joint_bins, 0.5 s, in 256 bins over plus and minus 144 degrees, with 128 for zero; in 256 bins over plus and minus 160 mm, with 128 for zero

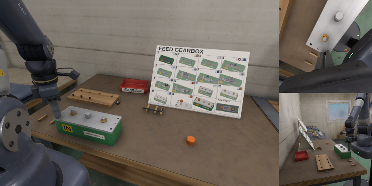R joints -27 17 126 0 37 -113, 292 117 85, 1 1 -100, -66 -75 -1, 9. Torso joints 542. Base. Camera -19 -273 394, 85 24 -48, 28 -96 2

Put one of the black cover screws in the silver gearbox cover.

128 128 128 128 128 181 0 128 128 128 128
